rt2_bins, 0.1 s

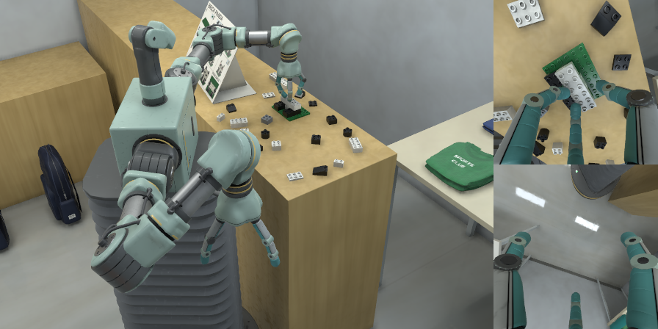R 276 -441 1246, 0 0 -100, 89 46 0, 142, tips 0 -82 147, 71 41 147, -71 41 147. L 383 583 1021, 1 0 -100, 84 54 1, 38, tips 0 43 147, 16 -10 146, -16 -9 146. Base. Camera 371 -1242 2048, -7 80 -59, 100 5 -5

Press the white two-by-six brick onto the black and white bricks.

0 129 128 128 128 128 128 0 128 128 128 128 128 128 128 128 128 129 128 125 128 128 128 186 128 128 128 128 128 128 128 128 128 128 128 128
